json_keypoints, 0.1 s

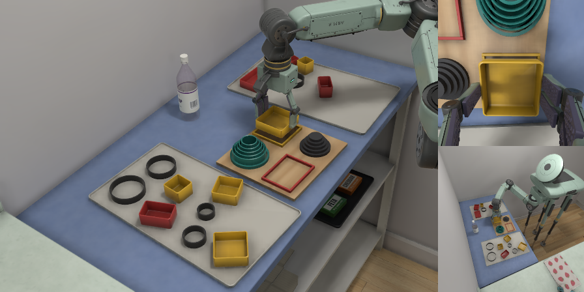R 642 -32 62, 0 0 -100, 100 -5 0, 81. Base. Camera 49 944 883, 49 -61 -62, -81 -59 -6
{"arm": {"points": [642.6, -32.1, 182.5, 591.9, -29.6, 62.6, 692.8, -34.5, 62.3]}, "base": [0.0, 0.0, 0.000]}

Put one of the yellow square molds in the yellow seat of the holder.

{"arm": {"points": [642.8, -33.1, 174.4, 594.9, -30.7, 54.6, 689.9, -35.4, 54.3]}}
